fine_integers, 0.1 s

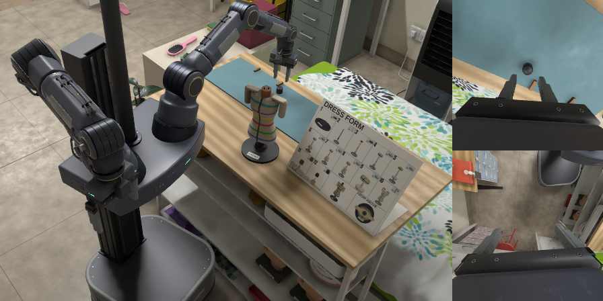R 323 -398 433, 0 0 -100, 0 100 0, 110. L 157 773 90, 0 0 -100, -99 -11 0, 44. Base. Camera 926 -892 1320, -39 62 -68, 83 55 3
32273,-39817,43318,-7,-31400,-8,11000,15730,77298,8956,-23416,20915,19,4391,0,0,0

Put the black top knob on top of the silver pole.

32273,-39816,43317,-7,-31400,-1,11000,15868,77200,6647,-23416,20927,7,4391,-9,4,0
